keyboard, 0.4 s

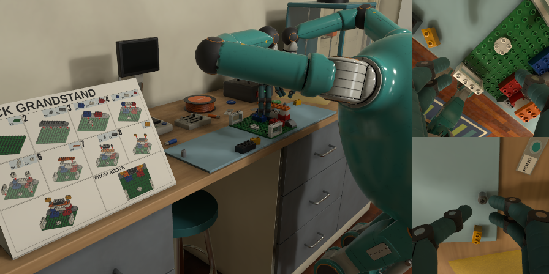R 334 423 1550, 0 100 0, -72 0 69, 20, tips 0 -19 146, 12 18 147, -12 18 147. L 191 390 1244, -1 100 2, 3 -2 100, 80, tips 0 53 146, 12 -45 147, -12 -44 147. Base. Camera 494, 0 37 93, 100 0 0

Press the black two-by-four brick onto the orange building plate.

L> a42 f19 s83 q29 x26 thumb 0 -10 0 index 0 10 0 middle 0 7 0
